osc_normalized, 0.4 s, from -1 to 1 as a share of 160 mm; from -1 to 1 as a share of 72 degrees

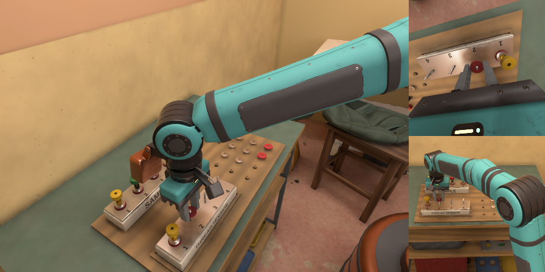R 802 210 812, 0 0 -100, 28 96 0, 29. Camera 646 530 1279, 27 -76 -59, -95 -30 -4

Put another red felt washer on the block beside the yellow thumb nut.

[0.000, 0.000, -0.064, 0.000, 0.000, 0.000, 0.98]
